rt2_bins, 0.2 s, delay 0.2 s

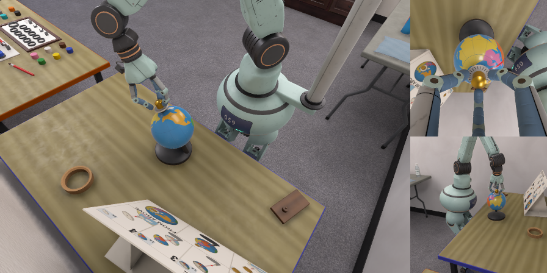R 323 -154 239, -12 38 -92, -92 31 25, 37, tips 0 -26 147, 23 13 146, -23 13 147. Base. Camera 662 270 741, -51 -35 -78, -63 78 6

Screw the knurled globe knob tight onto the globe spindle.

0 128 128 128 132 95 204 190 128 128 128 128 128 128 128 128 128 128 128 128
